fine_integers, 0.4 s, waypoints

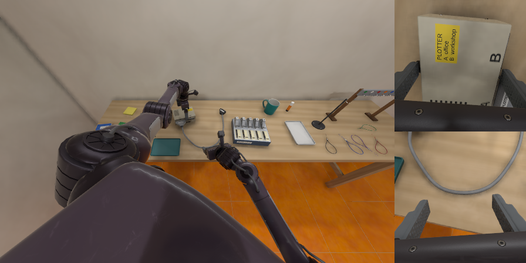R 441 231 119, 39 59 -70, 84 -55 0, 84. L 572 569 61, 0 0 -100, -55 -84 0, 110. Camera 113 53 716, 47 40 -79, 65 -76 0
44108,23147,11858,-22914,-12434,-9561,8400,57185,56862,6102,30080,-8959,-57,11000

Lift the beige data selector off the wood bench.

44119,23158,11839,-22914,-12431,-9556,8400,57150,56922,6108,30054,-8954,-92,6220
